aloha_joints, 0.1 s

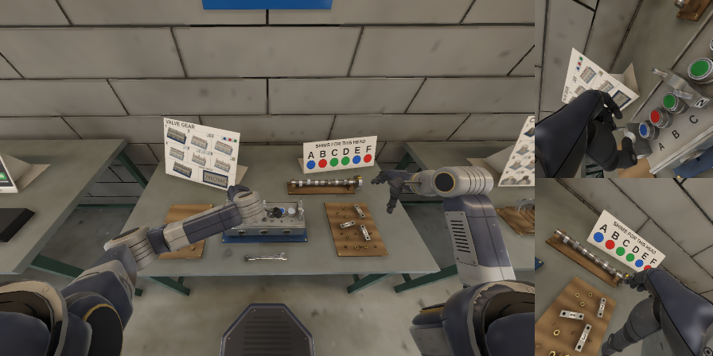R joints 82 49 -64 104 49 -82 2, 467 -391 247, 0 0 -100, 100 0 0, 96, tips 15 -12 123, 21 106 124, 4 106 125, -13 107 122, -28 104 102. L joints 27 46 -90 100 0 -100 52, 479 118 159, 5 44 -90, -100 3 -4, 20, tips 17 -23 106, 17 -71 108, 7 -43 74, -10 -40 66, -21 -40 59. Torso joints 683. Base. Head 0 49. Camera 112 -2 742, 66 0 -75, 0 -100 0
[0.476, 0.811, -1.562, 1.743, 0.004, -1.746, 0.906, 0.20, 0.017, -0.023, 0.106, 0.017, -0.071, 0.108, 0.007, -0.043, 0.074, -0.010, -0.040, 0.066, -0.021, -0.040, 0.059, 1.425, 0.849, -1.116, 1.821, 0.858, -1.424, 0.032, 1.00, 0.015, -0.012, 0.123, 0.021, 0.106, 0.124, 0.004, 0.106, 0.125, -0.013, 0.107, 0.122, -0.028, 0.104, 0.102, 0.683, 0.000, 0.000, 0.000, 0.001, 0.851]

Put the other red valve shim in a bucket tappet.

[0.676, 0.831, -1.604, 1.881, 0.063, -1.699, 0.834, 0.21, 0.017, -0.022, 0.107, 0.017, -0.071, 0.108, 0.007, -0.043, 0.074, -0.010, -0.040, 0.066, -0.021, -0.040, 0.059, 1.426, 0.848, -1.117, 1.820, 0.857, -1.422, 0.031, 1.00, 0.015, -0.012, 0.123, 0.021, 0.106, 0.124, 0.004, 0.106, 0.125, -0.013, 0.107, 0.122, -0.028, 0.104, 0.102, 0.684, 0.000, 0.000, 0.000, 0.001, 0.851]
